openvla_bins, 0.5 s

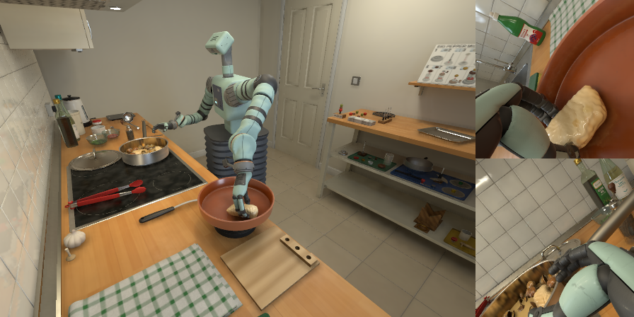R -476 -169 1348, 1 53 -85, -100 1 -1, 46, tips 13 10 104, 18 69 105, 3 69 105. L 25 158 680, 29 90 34, 29 -42 86, 33, tips 13 -14 104, 18 -59 106, 3 -60 106. Base. Camera 1437, -1 -90 -44

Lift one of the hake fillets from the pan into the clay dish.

128 128 128 128 128 128 146 128 128 128 128 128 128 128 128 128 128 128 128 128 128 128 139 127 135 128 128 118 128 128 120 128 128 128 128
